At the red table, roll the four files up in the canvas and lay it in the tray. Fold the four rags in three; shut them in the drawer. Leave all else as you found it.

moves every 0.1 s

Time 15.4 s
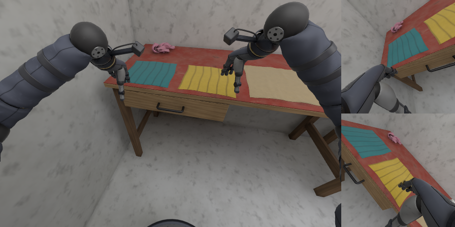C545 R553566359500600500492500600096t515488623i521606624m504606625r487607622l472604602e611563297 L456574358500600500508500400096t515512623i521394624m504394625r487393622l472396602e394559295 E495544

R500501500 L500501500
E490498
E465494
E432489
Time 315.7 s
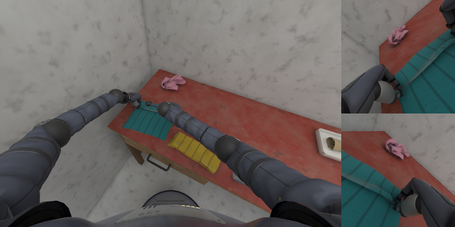C555 R500673370500600501539499592000t515538625i517551626m506544571r490540563l479540557e549612291 L447673387501600502456502410000t515462625i517448626m507455563r490458556l478458551e409595297 E500554

Rt503523491m500500497r500500497l500500498
R501504501m500500497r500500497l500500498
Rm500500497l500500498
Rm500500497r500501497l500501498
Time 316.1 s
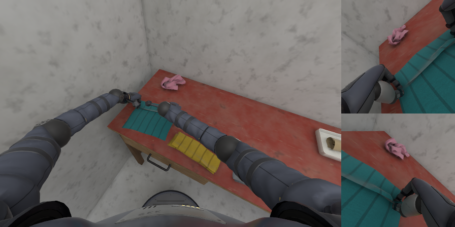C555 R500673370500600501539499592000t515537625i517551626m506544566r490540559l479540554e548612291 L447673387501600502456502410000t515462625i517448626m507455563r490458556l478458551e409595297 E500554

Rm500500497l500501498
Rr500501498
Rm500501498r500501498l500501498
hold
Rr499501499l500501499
Rr499502499
hold
Rr500501500
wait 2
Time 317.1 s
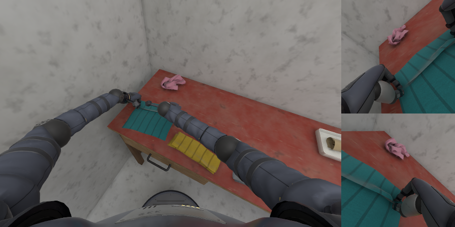C555 R500673370500600501539499592000t515537625i517551626m506545563r490543556l478542551e548612291 L447673387501600502456502410000t515462625i517448626m507455563r490458556l478458551e409595297 E500554

R500501499500500499500 L499501498
R499497497500499499500 L498497497499498500500
R497492496 L496492496500497500500
R496488494500499500500 L496488495500497500500
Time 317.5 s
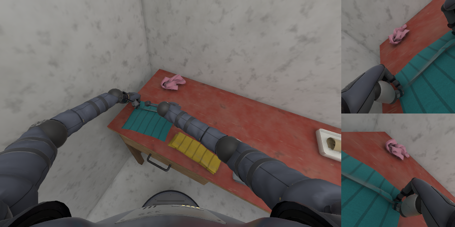C555 R499671368501600501538499593000t515538625i517551626m506545563r490543556l478542551e549612290 L446671385500600502458502409000t515462625i517448626m507455563r490458556l478458551e406594295 E500554

R496487493500499500500 L497487495500497500500
R497488494500498499500 L497487495500497499500
R497489494 L496488494500497499500
R496489493 L496489493500497500500
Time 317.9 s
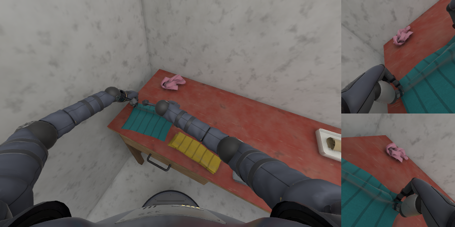C555 R497665366501600501536498593000t515538625i517551626m506545563r490543556l478542551e551612290 L445665383501600502462502407000t515462625i517448626m507455563r490458556l478458551e400592293 E500554

R495490491501500500500 L496490491
R495491489 L496491490500499500500
R496493488 L496493489
R496493489501499499500 L495494488501500499500
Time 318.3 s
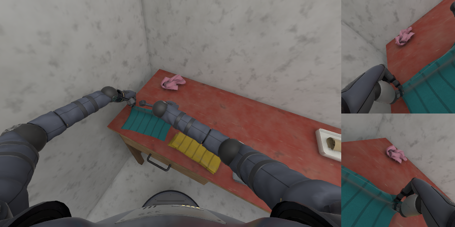C555 R495661361501600502536498593000t515538625i517551626m506545563r490543556l478542551e552614289 L443661379501600502465502407000t515462625i517448626m507455563r490458556l478458551e395591289 E500554

R495494488502499499500 L495494488502500499500
R495496487503500499500 L495495487503500499500
R495498486505500498500 L495498486505500498500
R495499486507500497500e502504495 L495500485507500497500
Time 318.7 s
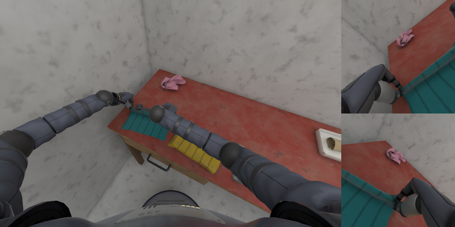C555 R493658356503600507535492593000t515538625i517551626m506545563r490543556l478542551e552616286 L441658374503600507465508407000t515462625i517448626m507455563r490458556l478458551e388591283 E500554

R495501485508500497500 L494501485508500497500
R495502485508500497500 L494501485508500497500
R494503485508500497500 L495503485508500497500
R494504485509500497500 L495505485509500496500
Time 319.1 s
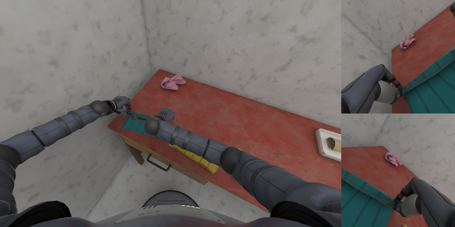C555 R491658350508598520534479592000t515537625i517551626m506545563r490543556l478542551e552618283 L439658367507598519465521409000t515462625i517448626m507455563r490458556l478458551e383593273 E500554

R495506485510500496500 L494507486510500496500
R495507486511500496500 L495508486511500496500
R495509487511500496500 L495509486511500496500
R495510488511500496500 L495510487511500496500
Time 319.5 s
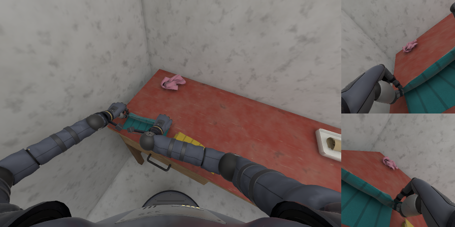C555 R489661344514593535532462587000t515537625i517551625m506545563r490543556l478542551e551621279 L437661362513593535467537413000t515462625i517448626m507455563r490458556l478458551e381600260 E500554

R496511488510500496500 L496510488511500496500
R496511489510500496500 L496512488510500496500
R496512490510500496500 L496513489510500496500
R497513491509500496500 L496513490509500496500
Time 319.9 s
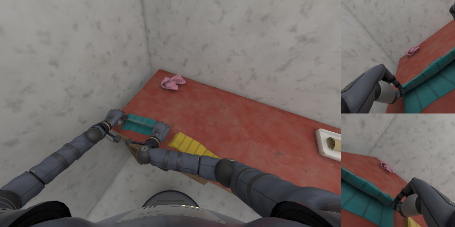C555 R487665340519585549530447580000t515537625i517551625m506545563r490543556l478542551e548623275 L435665357519585549469552420000t515462625i517448626m507455563r490458556l478458551e387610247 E500554

R497512492508500497500e491501496 L496513491509500497500
R498512492508500497500 L496512491508500497500
R499509494506500498500 L498510492506499498500
R499506496504500499500 L499507495505499499500
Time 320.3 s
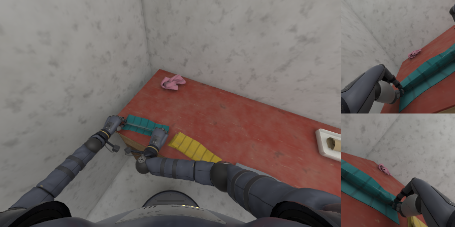C555 R486669337523578558527437573000t515537625i517551625m506545563r490543556l478542551e544624272 L433669354523578558472562427000t515462625i517448626m507455563r490458556l478458551e394617238 E500554

R499504498502500499500
hold
R500501500
L500501500
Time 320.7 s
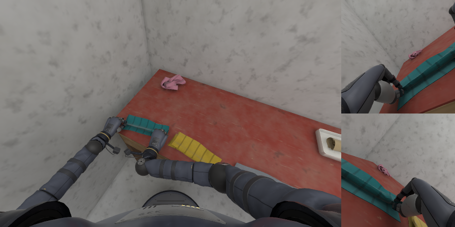C555 R486670336523577560527436572000t515537625i517551625m506545563r490543556l478542551e543624272 L433670353523577560473564428000t515462625i517448626m507455563r490458556l478458551e396619237 E500554

hold
hold
hold
R500501499 L499501498
R499502497 L499501497
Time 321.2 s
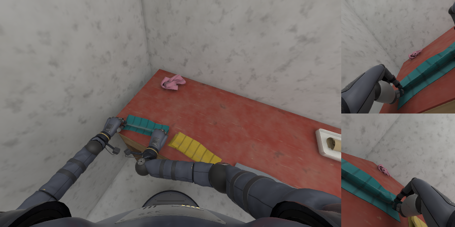C555 R486670336523577560527436572000t515537625i517551625m506545563r490543556l478542551e543624272 L433670353523577560473564428000t515462625i517448626m507455563r490458556l478458551e396619237 E500554

R499502495 L498501496
R498501495 L498502495
R499501497
hold
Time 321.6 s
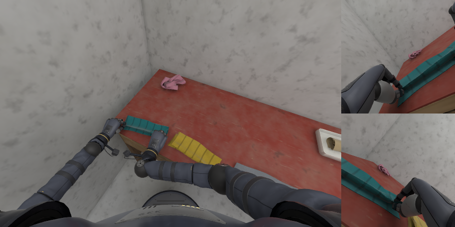C555 R485670335523577560527436572000t515537625i517551625m506545563r490543556l478542551e543624271 L432670351523577560473564428000t515462625i517448626m507455563r490458556l478458551e395618235 E500554

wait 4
R501500499
hold
R500501500
hold
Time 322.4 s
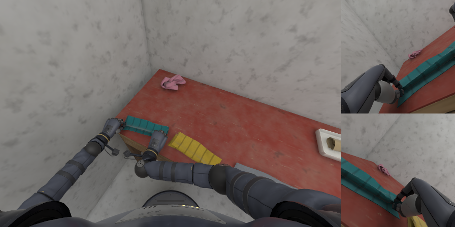C555 R485670335523577560527436572000t515537625i517551625m506545563r490543556l478542551e543624271 L432670351523577560473564428000t515462625i517448626m507455563r490458556l478458551e395619235 E500554

R500501500
Lr500499500
Rt502519493i503484493m500500501r500499501l500499501 L500500500t503474489i505526487m500501502r500500501l500501501
R500499499t501506497i501498498m500499506r500498504l501498503 L500499499t501490496i502509496m500501507r500501504l500500503
Rt501496499i499509500m500499510r500499506l501498507 Lt500504499i499491500m500501507r500502508l501502507
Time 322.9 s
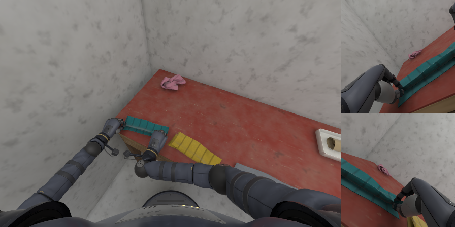C555 R485670334523577560527436572000t515537625i517552625m506544567r490542558l478540553e543624271 L432670351523577560473564428000t515462624i517447626m507456567r490458559l478459553e395618235 E500554

R500499498t500494500i498511500m500499509r500498508l501498507 L500499499t499507500i498489500m500500506r500501505l500501504
R499499498t500492500i498511500m500500506 L500499499t499508500i498489499m500500506
R499499499t500496500i499506500m500500502 L499499498t500505501i499494500m500501504r500500502l500500502
Ri500501500r500500502l500500501 Li500499500m500500502
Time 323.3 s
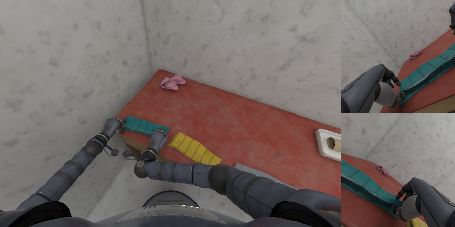C555 R485669334523577560527436572008t515531624i515563625m506544574r490540565l479539559e543624271 L432669351523577560473564428008t515469624i515437625m507457574r490459564l478460558e395618235 E500554

Lm500500501
Lt500499500r500500502
Ll501501501
Rt500497500i500503500 Lt500502500i500498500r500501501
R500498498t500490500i500510500 L500498498t500510500i500490500
R499495495 L499495496
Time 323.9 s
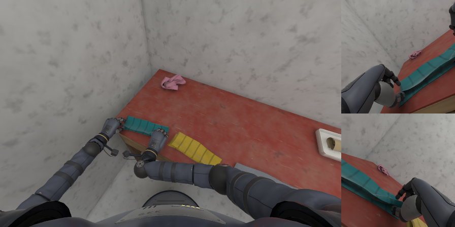C555 R485669334523577560527436572012t515528624i516565625m506544574r490540566l478539559e543624271 L432669350523577560473564428011t515472625i515435625m507456574r490460566l479461560e394618234 E500554

R497491492 L497491493
R497487490499500500500t500498500 L497487491499500500500
R499484493496499501500 L499483493496500501500
R502482497493499503500 L501481497493500502500
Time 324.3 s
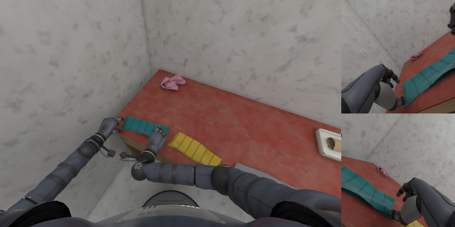C555 R484663330522578558526438574022t515521624i516572625m506544574r490540566l478539559e545625271 L431663347522579558472562426022t515479625i515428625m507456574r490460566l479461560e390614231 E500554

R503480501491499504500e513497509 L504480501491501503500
R504480503490499504500 L505479503490500504500
R504479504489498503500 L505479503489500504500
R505480503489498503500 L505480502489500504500
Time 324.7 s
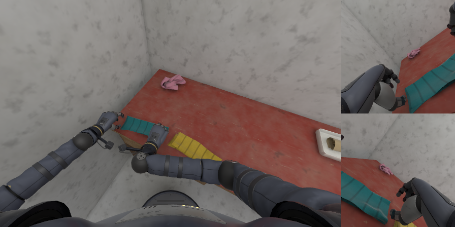C555 R485654330517587546528452583022t515521624i516572625m506544574r490540566l478539559e551624274 L433654347518587545469549418022t515479625i515428625m507456574r490460566l479461560e378602239 E500554

R504482502490499503500 L503482502490500504500e480468527
R504485502492499503500 L503485502491500503500
R503489502494499502500 L502489502493500502500
R502493501496499502500 L502493501496501502500
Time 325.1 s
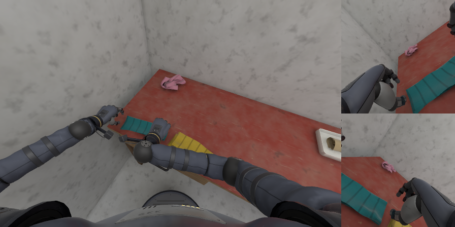C555 R487647331512593534528464589022t515521624i516572625m506544574r490540566l478539559e553623276 L434647348513593533467536413022t515479625i515428625m507456574r490460566l479461560e372591249 E500554

R501496500498500501500 L501496500498501501500
hold
hold
hold
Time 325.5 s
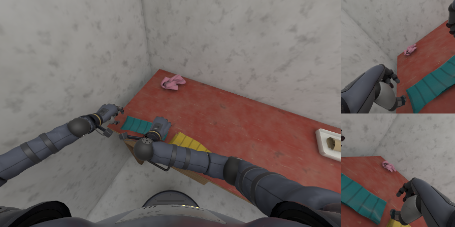C555 R487646331511594533528466589022t515521624i516572625m506544574r490540566l478539559e553622276 L434646348512594532466534412022t515479625i515428625m507456574r490460566l479461560e372590250 E500554

R503501499499499500500 L504500503t500505500i499496500
R508499498499498500500 L509500505499500500500
R514498497498497500500e517499502 L514500508498500501500t500504500i500496500
R519498496498497501500e523498501 L519500511
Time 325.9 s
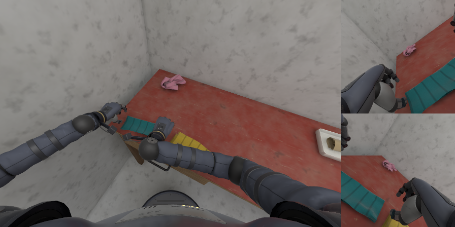C555 R491645330510595531525468591022t515521624i516572625m506544574r490540566l478539559e558622277 L438646350512595530466532412028t515483625i515423625m507456574r490460566l479461560e374592253 E500554

R524496496497495501500 L524499515498500501500
R528495494496494500500 L529499517497500501500
R533494493496494500500 L534499520497501501500
R537493492496493501500 L537499522497501502500
